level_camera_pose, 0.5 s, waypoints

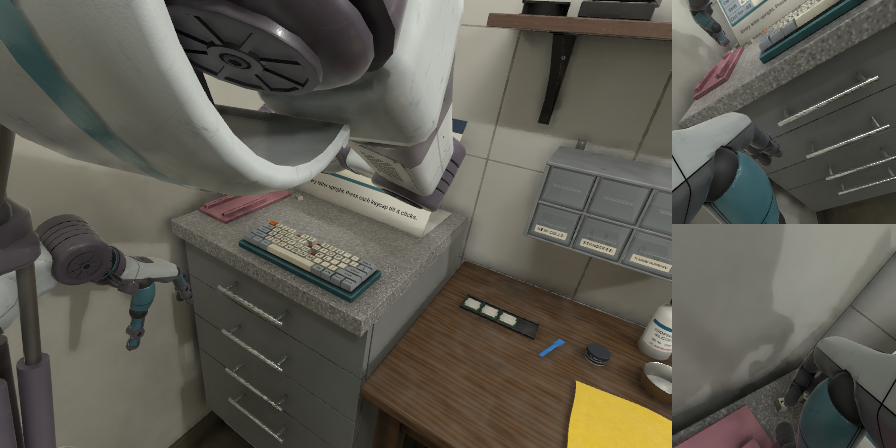R -137 421 1075, 1 99 14, 12 -14 98, 9, tips 24 37 133, 26 80 135, 9 54 93. L -314 550 603, -1 100 2, -36 2 -93, 119, tips 22 14 152, 30 -130 154, 6 -130 154. Base. Camera 1332, 3 47 88, 100 -7 0
R466605519501599514512486598009t500500500i500500500m500500500 L422638401499600502464502407119t500500500i500500500m500500500 B500500500

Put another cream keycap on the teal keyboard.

R475607526502599514512486598009m500500499
